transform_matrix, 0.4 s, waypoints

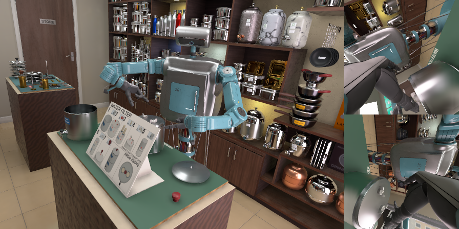R 423 -127 268, 11 73 -67, -99 15 0, 71, tips 15 -12 123, 15 106 124, 6 44 74. L 426 85 197, 0 -94 -33, 100 0 0, 71, tips 16 12 123, 15 -105 124, 6 -44 74. Base. Camera 1392 563 632, -84 -42 -34, -47 88 7
right matrix: -0.097 -0.989 0.108 0.423 -0.665 0.145 0.733 -0.127 -0.741 -0.001 -0.672 0.268; gripper: 0.071; thumb: 0.015 -0.012 0.123; index: 0.015 0.106 0.124; middle: 0.006 0.044 0.074
left matrix: 0.002 1.000 0.001 0.426 0.334 0.000 -0.943 0.085 -0.943 0.002 -0.334 0.197; gripper: 0.071; thumb: 0.016 0.012 0.123; index: 0.015 -0.105 0.124; middle: 0.006 -0.044 0.074
base: 0.000 0.000 0.000

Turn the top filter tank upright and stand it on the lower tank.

right matrix: -0.021 -0.999 0.050 0.422 -0.468 0.054 0.882 -0.162 -0.883 -0.004 -0.469 0.147; index: 0.015 0.105 0.123; middle: 0.006 0.044 0.075
left matrix: 0.012 0.999 -0.037 0.432 0.320 -0.039 -0.947 0.040 -0.947 0.000 -0.320 0.147; thumb: 0.015 0.011 0.123
